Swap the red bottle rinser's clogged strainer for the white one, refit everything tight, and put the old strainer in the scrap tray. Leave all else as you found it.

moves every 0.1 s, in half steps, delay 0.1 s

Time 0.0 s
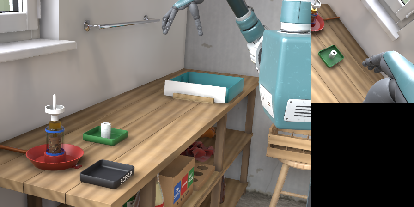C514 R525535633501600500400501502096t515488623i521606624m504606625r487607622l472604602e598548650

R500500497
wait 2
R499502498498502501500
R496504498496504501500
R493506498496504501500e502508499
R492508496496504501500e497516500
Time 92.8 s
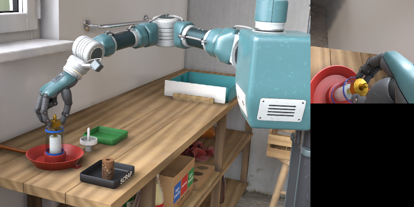C514 R433595558500600500412500453026t516527624i524567625m506568624r490541557l479540552e511534630

R500496497498588501500
R500494497500594500500e459486456
R500494497500602500500
R500494497498610501500e444494430
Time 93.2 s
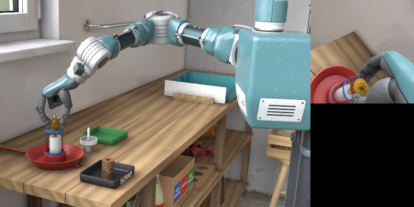C514 R433595558500600500401500515026t515527624i523568625m506568625r490542556l478541551e506531624

R503494497498612501500
R503494497500612500500e444502411
R503496497500612500500
R503496497500612500500e458486406
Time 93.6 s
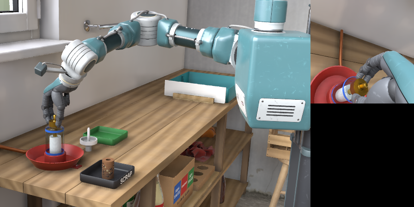C514 R433595558500600500442500582026t515527624i523568625m506568625r490542556l478541551e494531608

R504496499500612500500e467458401
R504494499500606500500e474462408
R505494496498586501500e482484430
R506494498498562501500t501515496i499492498m500492497r500501500e490492452
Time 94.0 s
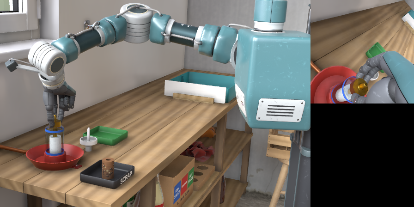C514 R433595558500600501516499599026t516527624i524568625m506568625r490542556l478541551e487525589

R506494498498534501500t500503499i500498499m500498499r500501500
R505494496500514500500t500499500i500501500m500501500r500499500
Rt500499500i500501500m500502500r500499500
R503498497t499499500i500502500m500502500
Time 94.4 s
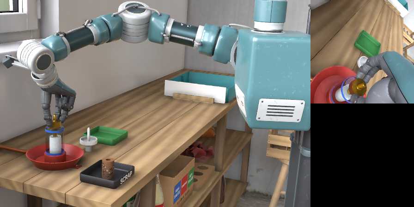C514 R433594558500600501538499592029t517525624i524570625m506570625r490542556l478541551e486524583

Rt499498500i500502500m500502500
Rt499492500i499507500m500506500r500499502l500499501
Rr500497503l501498505
Rt499494500i500504500r500499506l500499504
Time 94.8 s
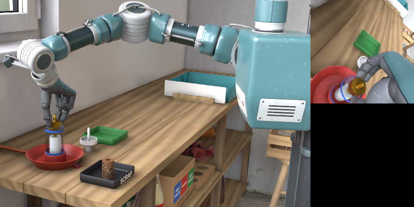C514 R433594557500600500538500593038t516521624i524575625m506574625r490541557l478541551e486524583

R503500500
Rr500500503l500500502
Rr500500502
Rr500500502
R503500497r500500502l501500502
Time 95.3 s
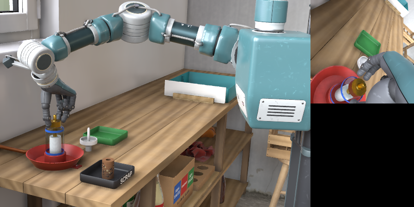C514 R433594558500600500538500593045t515517624i524577625m506576625r490540563l478540556e486525583

Rr500500502
R502500499500484500500r500500502
R502498499500460500500l500500502
R502498499500430500500e514472533
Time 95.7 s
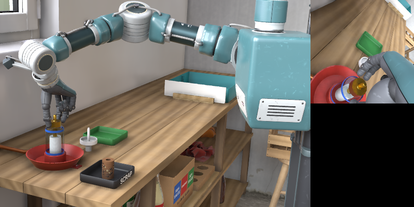C514 R433595558500600500530500595045t515517624i524577625m506576625r490540565l479540558e486524584

R502498499500406500500
R503496497503392500500
R503498497503388500500e535472572
R503498497502388499500
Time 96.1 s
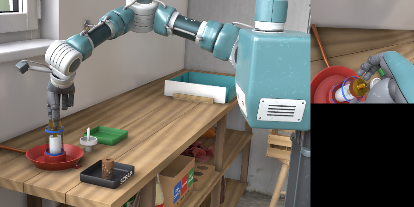C514 R433595558500600501462500593045t515517624i524577625m506576625r490540566l478540559e490518594

R503498497500390500500e546488583
R502500499500390500500
R502498499500390500500e554506583
R503500500501396502500
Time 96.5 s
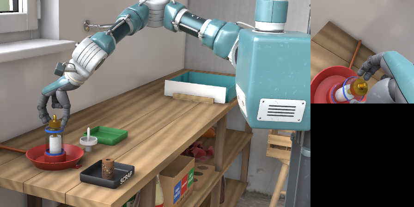C514 R433595558501600500407500537045t515517624i524577625m506576625r490540566l478540559e500515611

R500498500501406502500e542508556
R500500500502414499500e530500535
R500498500500424500500
R500500500500432500500
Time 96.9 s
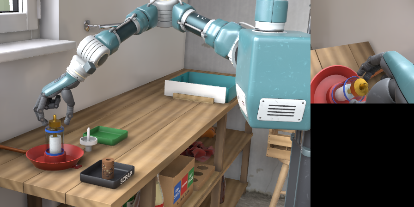C514 R434595558500600501405501470045t515517624i524577625m506576625r490540566l478540559e508516622

R498500501500438500500e509540524
R498500501500436500500e502572524
R501502502502432499500e495592519
R503502500502430499500e491592508
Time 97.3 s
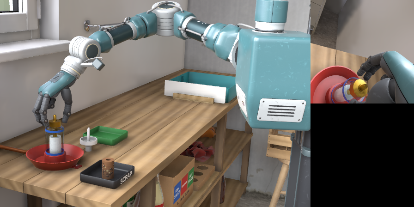C514 R433595558500600500429500430045t515517624i524577625m506576625r490540566l478540559e510524627

R502500499500422500500e478592489
R503502497500408500500e465582466
R502502499502396499500
R502498496503390500500
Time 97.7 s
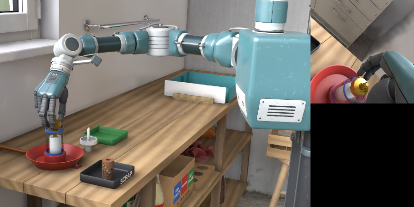C514 R433595558500600500481500402045t515517624i524577625m506576625r490540566l478540559e506542625

R501496494501394502500t500504500i500496500m500496500
R503498495500408500500t500510500i500490500m500491500
R503498497502428499500t500502500i500499500m500500501
R502496499503454500500t500509499i499497500m500497500r500500499l501500499
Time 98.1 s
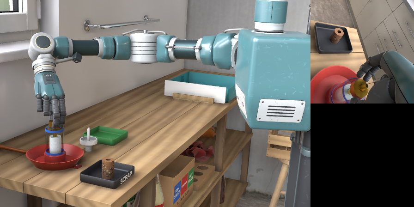C514 R433595557500600498550498413034t515522624i524571625m506571625r490540566l478540559e494546609

R502496499503478500500t501517496i499494499m500494498r500500497l501500497
R502496499503500500500t502525493i499488497m500488496e497488493
R503498497503522500500r500500497
R502498496503548503500t502524493i499490498m500490497r500500497l500500498
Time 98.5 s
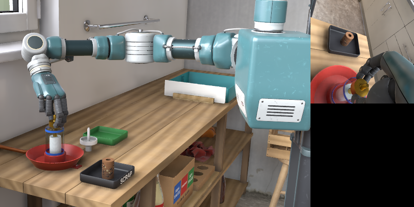C514 R433595558501600499559499419026t515526623i523567624m506568624r490540563l479540557e491545602

R503498497501570502500l500500498
R503498497500592503500r500500497l500500498
R502498499500606503500m499489496r500501497l500501498e562492586
R502498499500608503500
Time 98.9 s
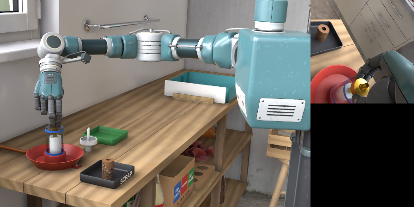C514 R433595558500600500508500400026t515527624i524567625m507569624r490540560l479540555e499546616

R500496497498604501500r500501498l500501498e552464558
R500496497497592503500
R502496499497582503500r500501498l500501498
R502496499498578501500e513462510
